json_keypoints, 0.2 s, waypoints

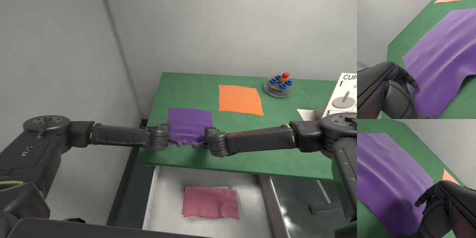R 487 -94 870, 10 0 -99, 99 0 10, 35, tips 13 5 102, 12 69 105, 5 36 62, -8 34 55, -18 33 50. L 488 90 869, 10 0 -99, -99 0 -10, 36, tips 14 -4 102, 12 -69 105, 5 -37 62, -8 -34 56, -18 -33 50. Base. Head 5 50. Camera 131 7 1439, 64 6 -77, 9 -100 0
{"right": {"points": [474.7, -94.1, 989.1, 459.6, -94.2, 866.9, 514.0, -94.4, 872.5], "thumb": [12.7, 5.1, 102.1], "index": [12.4, 68.5, 105.5], "middle": [5.4, 36.3, 62.1], "ring": [-7.9, 34.1, 55.3], "little": [-17.8, 32.6, 50.1]}, "left": {"points": [475.5, 89.4, 988.7, 459.7, 89.9, 866.5, 515.4, 89.8, 872.1], "thumb": [14.1, -3.9, 102.3], "index": [12.4, -68.5, 105.2], "middle": [5.1, -36.7, 61.9], "ring": [-7.9, -34.1, 55.6], "little": [-18.3, -33.0, 49.5]}, "base": [0.0, 0.0, 0.000], "head": [0.088, 0.873]}

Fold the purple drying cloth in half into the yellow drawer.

{"right": {"points": [489.9, -95.9, 999.6, 474.5, -95.8, 878.0, 524.9, -95.6, 882.1], "thumb": [12.7, 9.8, 104.1], "index": [12.3, 68.7, 105.5], "middle": [5.4, 36.4, 61.7], "ring": [-8.0, 34.2, 54.9], "little": [-17.6, 32.7, 49.7]}, "left": {"points": [491.7, 88.3, 999.3, 475.8, 88.6, 877.6, 527.2, 88.3, 881.8], "thumb": [12.6, -9.1, 104.3], "index": [12.3, -68.9, 105.1], "middle": [5.1, -36.7, 62.7], "ring": [-7.9, -34.2, 55.7], "little": [-18.1, -33.4, 49.3]}}
